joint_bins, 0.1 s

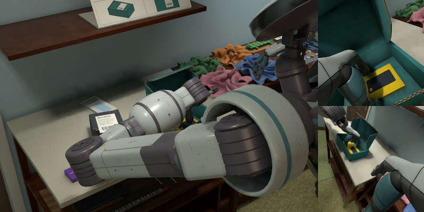R joints 31 57 23 122 86 -95 -10, 524 -433 981, -13 7 -99, 79 61 -6, 119, tips 21 -14 152, 30 125 155, 5 130 154. L joints 91 28 -80 118 28 -92 87, 653 -61 823, 2 -9 -100, -100 -6 -1, 50, tips 21 -9 154, 22 -104 155, 8 -55 79. Torso joints 401. Base. Camera -398 752 1732, 71 -48 -52, -57 -82 -2

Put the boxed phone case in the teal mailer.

128 128 128 128 128 128 128 255 128 128 128 128 128 128 128 128 128 128 128 128 128 128 128 128 110 128 132 128 128 124 128 128 128 128 128 128 128 128
